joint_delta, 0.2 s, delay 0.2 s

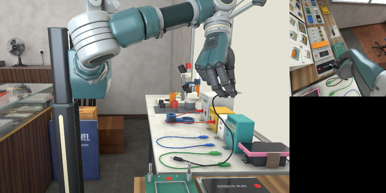R joints 145 71 -127 92 -96 115 -28, 461 -490 263, 41 3 -91, -67 -66 -32, 5, tips 15 37 124, 24 57 125, 7 57 125, -10 43 56, -22 42 51. Torso joints 586. Base. Camera 233 -970 358, 5 97 -22, 100 -5 1

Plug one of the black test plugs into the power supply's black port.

R498498503509505501507495t503525489i497487495m498487494r500499500l500500500 B500500500
